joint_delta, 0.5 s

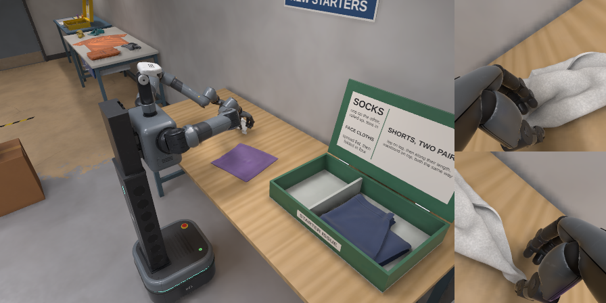R joints 92 18 -96 73 60 -61 87, 664 122 54, -1 1 -100, 100 2 -1, 34, tips 16 22 124, 26 72 125, 6 72 125, -15 73 121. L joints 98 79 -121 108 52 -42 89, 637 324 61, 0 1 -100, -96 -28 0, 28, tips 17 -24 123, 25 -69 124, 6 -69 124, -15 -69 121. Torso joints 571. Base. Camera -310 -1376 1076, 40 72 -56, 85 -52 -6

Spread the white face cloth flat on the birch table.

R485490493487487510504501t500501500i500500500m500499500r500500500 L463497505501422508558499t500500500i500500500m500500500r500500500 B500500500
